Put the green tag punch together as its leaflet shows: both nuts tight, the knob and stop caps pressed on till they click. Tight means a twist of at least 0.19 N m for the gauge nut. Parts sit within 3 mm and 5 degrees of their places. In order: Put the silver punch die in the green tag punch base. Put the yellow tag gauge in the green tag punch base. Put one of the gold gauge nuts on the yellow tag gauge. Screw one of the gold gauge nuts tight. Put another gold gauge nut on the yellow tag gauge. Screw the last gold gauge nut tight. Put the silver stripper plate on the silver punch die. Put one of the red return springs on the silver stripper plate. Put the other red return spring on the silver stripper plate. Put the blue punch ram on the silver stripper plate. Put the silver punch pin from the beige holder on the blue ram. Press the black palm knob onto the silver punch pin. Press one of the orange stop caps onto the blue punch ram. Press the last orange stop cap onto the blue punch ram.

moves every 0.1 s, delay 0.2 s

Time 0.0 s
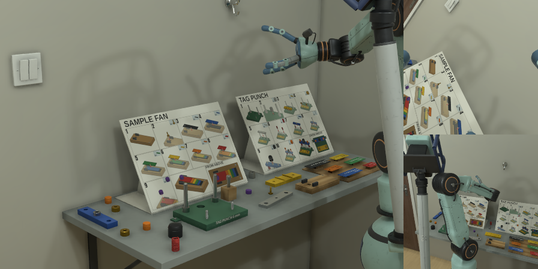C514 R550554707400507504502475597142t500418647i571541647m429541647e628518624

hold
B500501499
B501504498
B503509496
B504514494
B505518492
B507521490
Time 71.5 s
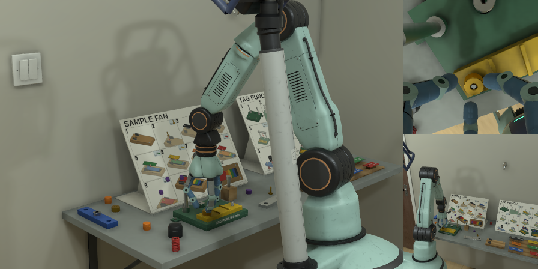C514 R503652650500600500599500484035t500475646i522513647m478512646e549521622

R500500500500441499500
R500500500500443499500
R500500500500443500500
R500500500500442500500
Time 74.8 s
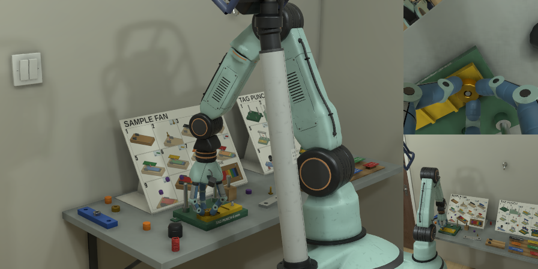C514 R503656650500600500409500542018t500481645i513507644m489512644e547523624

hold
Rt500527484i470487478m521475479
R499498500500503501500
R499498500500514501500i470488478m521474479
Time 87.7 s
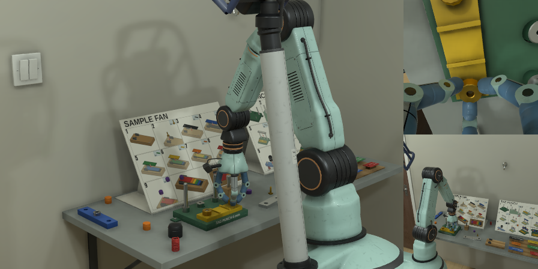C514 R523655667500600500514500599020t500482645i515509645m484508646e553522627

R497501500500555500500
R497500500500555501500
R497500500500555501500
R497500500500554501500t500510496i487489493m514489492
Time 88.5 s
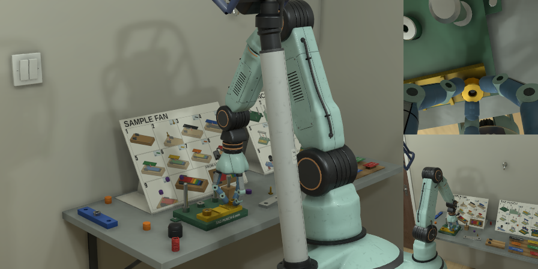C514 R523655667500600499598500479020t500483645i517509645m486510645e553522627

R498501500500532500500
R498500500500512500500
Ri484492492m511489493
hold
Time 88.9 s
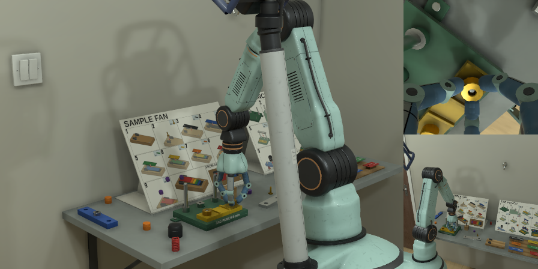C514 R523655667501600499576499435020t500483645i518509645m487510645e552522627

Rt500508497i487494494m508491495
Rt500503499i496497498m503497498
R498500500501498501500t500499500i501500500m499501500
R498499500501495501500t500497500i503501500m498502500
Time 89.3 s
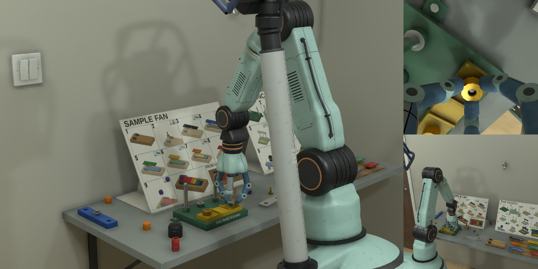C514 R522655667501600499576499435021t500482645i518509646m486510645e552522627

R499498500500488500500t500496500i503501500m497502500
R499496501500469500500
R499495501500452500500
R500496500500443499500m499500500
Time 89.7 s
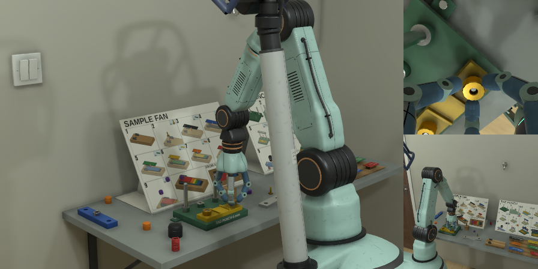C514 R522654667500600500589500454028t500479646i521511646m483512645e553522626

R500499500500441499500i499499500
R500500500500442500500t500498500i500501500m497500500
R500500500500442500500m497501501
R500500500500442500500t500498501m497501501
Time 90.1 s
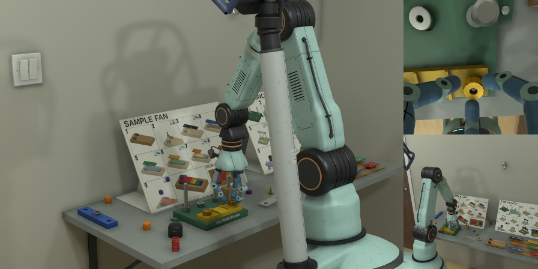C514 R522654667501600500592500538029t500478646i521511646m482512646e553521625

R500500500500442500500
R500500500500442500500t500499501i500501501
R500500500500443500500t500499500m499500500
R500500500500442500500t500499500m499500500
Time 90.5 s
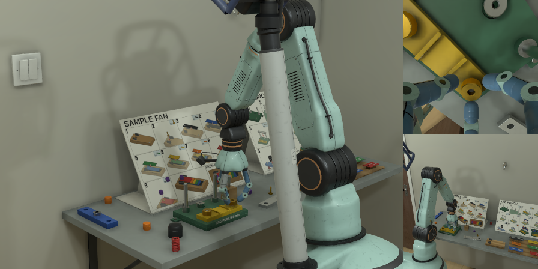C514 R522653667500600500530500595033t500476646i522512646m479513646e553521625

R500500500500442499500
R500500500501442499500
R500500500500442500500
R500500500500442500500
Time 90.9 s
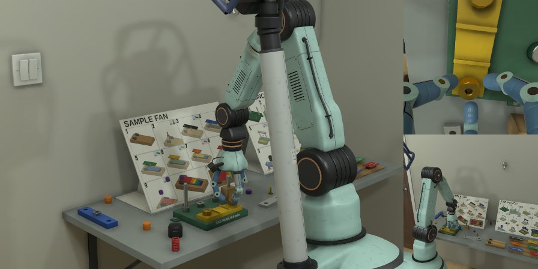C514 R522653667501600500446500584034t500475646i522513647m478513646e553521625

R500500500500442500500
R500500500500442499500
R500500500500442499500
R500500500500443500500
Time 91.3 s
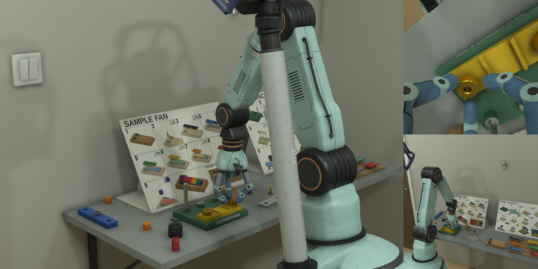C514 R522653667500600500401500512034t500475646i522513647m478513646e553521625

R500500500500442500500
R500500500501442500500
R500500500501441500500
R500500500500442500500
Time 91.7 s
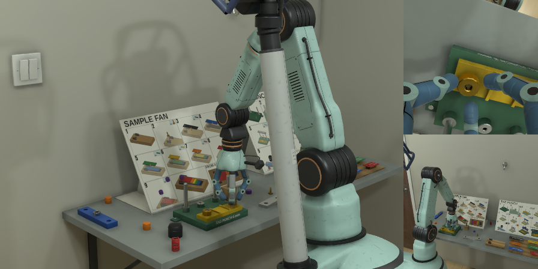C514 R522653667500600500427500432034t500475646i522513647m478513646e553521625

R500500500500442499500
R500503500501443499500
R500505500500446500500
R500503500500466500500
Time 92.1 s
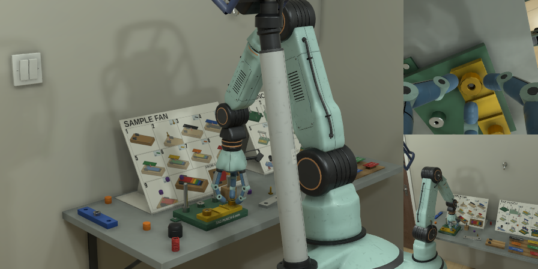C514 R522654667501600500505500400034t500475646i522513647m478513646e553521626

hold
R500500500500498500500
hold
hold
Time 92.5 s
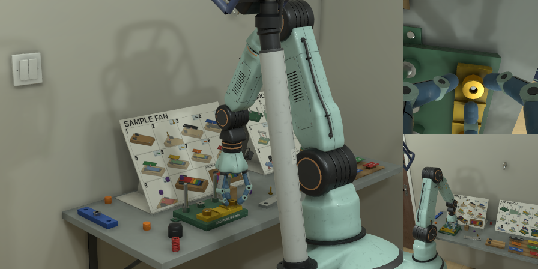C514 R522655667500600500535500406034t500475646i522513647m478513646e553522626

Rt500505500i495497500m504498500
R500500500500501500500
Rt500505500i495497500m504497500
R500500500500505500500t500504500i500500499m504497500
R500500500500525500500t500502499i495497498m502498499
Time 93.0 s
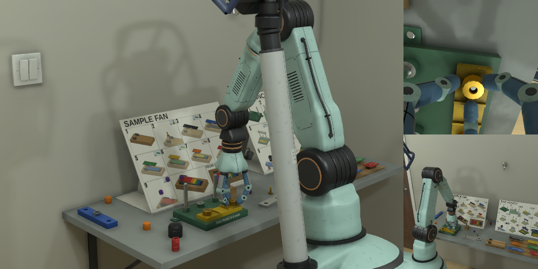C514 R522655667500600500534500406028t500479646i520512648m481511647e553522626

R500501500500546500500t500505497i489494494m507496496
R500501500500556500500t500509495i483491492m512493493
R499500500500558501500t500512494i481490490m514492492
R499500499500558501500m512494494
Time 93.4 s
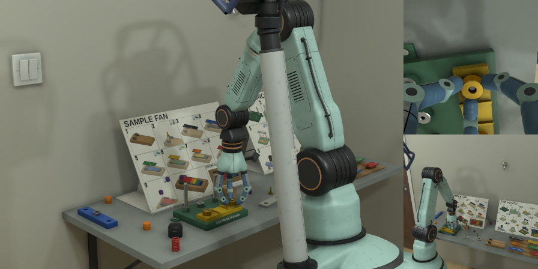C514 R522655667501600500488500401022t500481646i518510646m486508645e553522626

R500500499500559500500m511495494
R500500499499559500500
R499500499499558501500i484491492
R499500498500559501500
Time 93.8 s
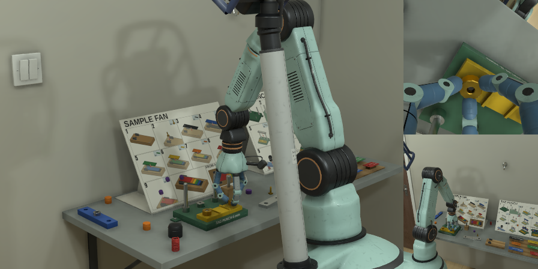C514 R522655668501600500416501446020t500481646i517509646m486506644e553522627

R499500498500559500500
R498500498499558500500
R498500498500559501500i487491492m514497493
R498500498500558501500i489490493m515498493
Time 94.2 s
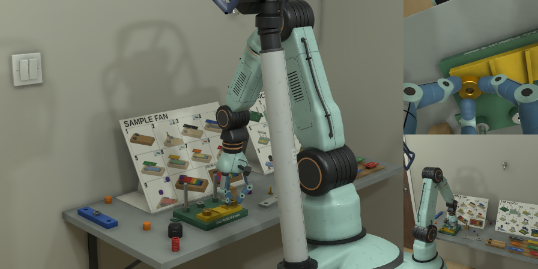C514 R523655668501600500405501530020t500480646i515509646m484505644e552522627

R497500498500558501500
R497500499500559501500
R497499499500558501500t500513494m517495492
R498499499500558501500m516492491
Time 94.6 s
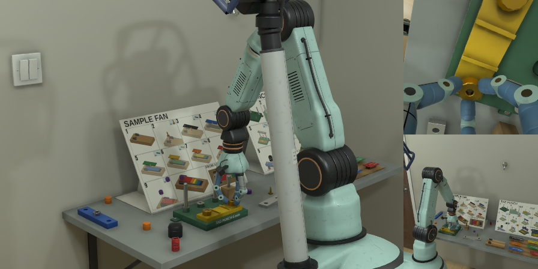C514 R523655668501600500463500593020t500481645i515508646m483508645e553522626

R497500499500558501500
R497500500500558501500m515489491
R497500500500559501500t499510495i487492493m514488492
R497500500500559501500
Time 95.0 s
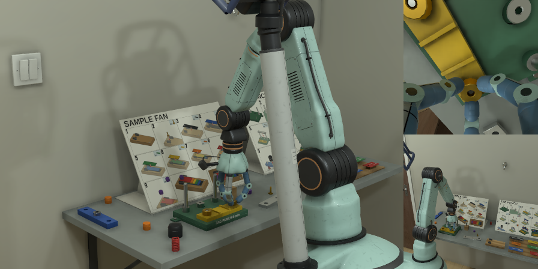C514 R523655667501600500547500588020t500483645i516508646m485511645e553522626

R498499500500558501500i486492493m514487492
R498499500500558501500
R498500500500559501500t499509496m514486491
R498500500500558500500
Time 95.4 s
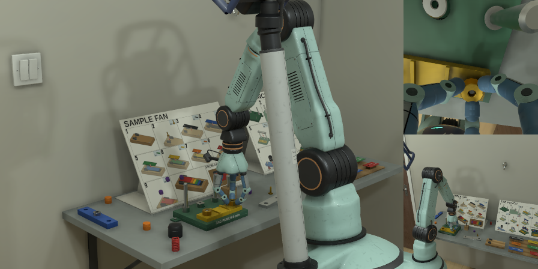C514 R523655667500600500598500519020t500483645i516509646m485511645e553522626

R498500500500554500500t499510496i485493492m513485491
R497500500500534501500
R497500500500513501500
hold
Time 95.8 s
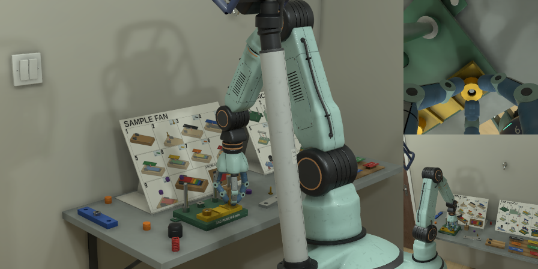C514 R523655667501600500582499443020t500483645i517508646m486510645e552522627

Rt499510495i484494492
Rt499508496i487496494m510491493
Rt500503499i496498498m503496498
R498499500500498500500t500499500i501500500m499500500
R498498500500494500500t500496500i502501500m497501500
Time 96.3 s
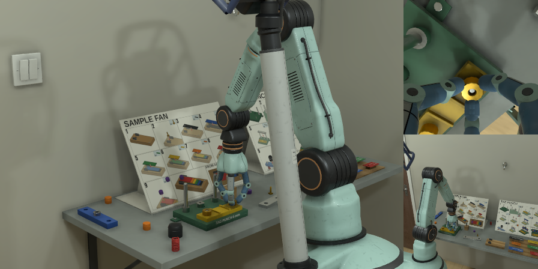C514 R522655667500600500579499438021t500483645i518509646m486511645e552522627

R499498500500488500500t500495500i503502500m496501500
R499496500500470500500
R500495500500452500500m499501500
R500496500500444500500t500499500m499500500
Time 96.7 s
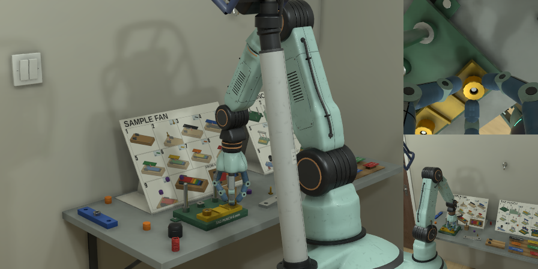C514 R522654667501600500591499459029t500478646i521511647m482512645e553522626

R500499500500443500500t500498501m498500501
R500500500500442500500t500498501i500501500m497501502
R500500500500442500500t500498501
R500500500501442500500t500498500m498501501
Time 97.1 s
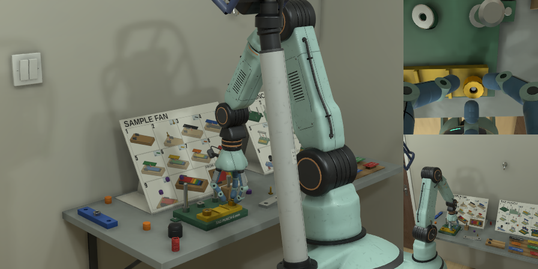C514 R522653667500600500591500541031t500476646i522512647m481512646e553521625

R500500500501443500500m498500500
R500500500500443500500
R500501500500442499500
R500501500500442499500
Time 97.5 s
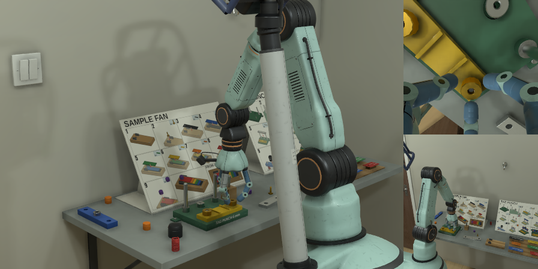C514 R522653667500600500528500596034t500475646i522512647m478513646e554521625

R500500500500442500500
R500500500500443500500
R500500500500442499500
R500500500500442499500
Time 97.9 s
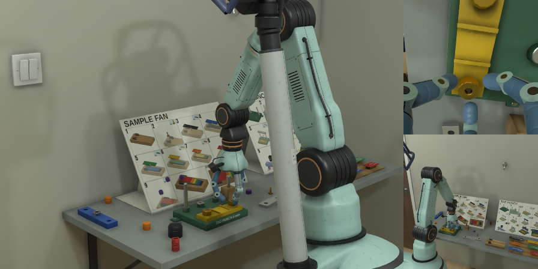C514 R522653667500600500445500583035t500474646i522512647m478512646e554521625

R500500500500442500500
R500500500500443500500
R500500501500443500500
R500501501500442499500
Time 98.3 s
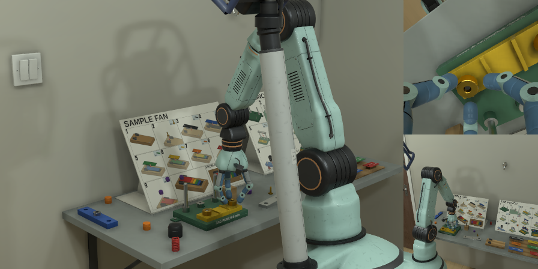C514 R522653667500600500401500512035t500474646i522512647m478512646e553521625

R500501500501442499500
R500500499501443500500
R500500500500442500500
R500500500500443500500
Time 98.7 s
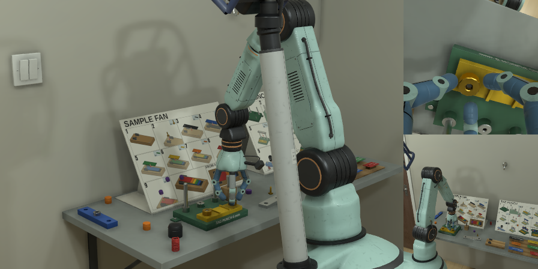C514 R522654667500600500427500431035t500474646i522512647m478512646e553521625

R500501500500443500500
R500503500500443499500
R500505500501447499500
R500504500501467500500
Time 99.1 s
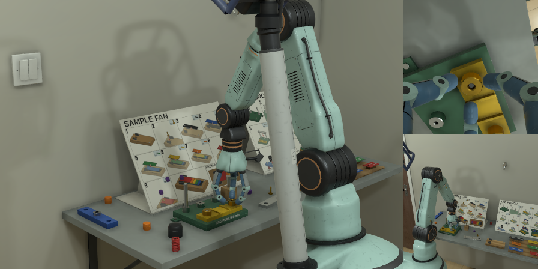C514 R522654667500600499505499400035t500474646i522512647m478512646e553522626

R500501500500488500500
hold
R500500500
Rt500504500i495497500m504498500
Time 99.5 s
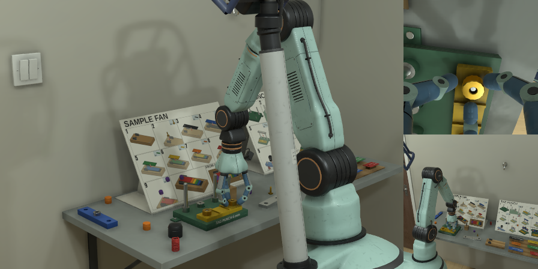C514 R522655667501600500534500406035t500474646i522512647m478512646e552522627

hold
Rt500504500i495497500m504498500
R500500500500501500500t500504500i500500499m504498500
R500500500500505500500t500502500i497499499m502499500
R499500500500525501500t500503499i493496497m504498498
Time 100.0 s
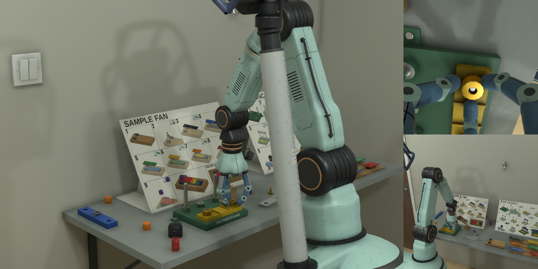C514 R522655667501600500534500406027t500479646i519511648m482511646e552522626

R499500500500546501500t500506497i486492494m509495495
R500500500500556500500t500510495i481490490m514492492
R500500500500558500500t500512494i480490489m513492492
R499500500500558500500i481490490m512494493
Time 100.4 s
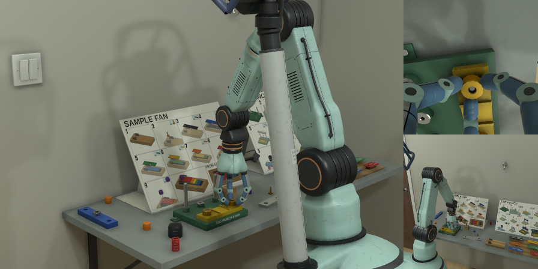C514 R522655667500600500487500401021t500481646i519509647m486508644e552522626

R500500499499558501500m511495494
R500500499499558501500
R500500499500559500500i483491491
R499500498500558500500
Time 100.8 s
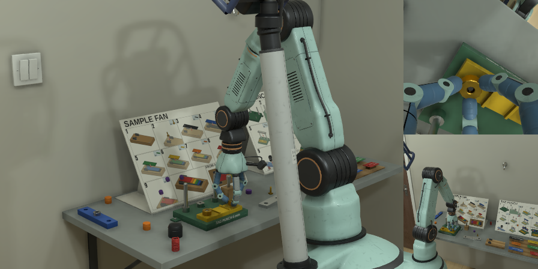C514 R522655668500600500415500447020t500480646i517509646m486506644e552522627

R499500498500558501500
R499500498499558501500i486491492m514498494
R498500498499559501500
R498500498500559500500i488489492
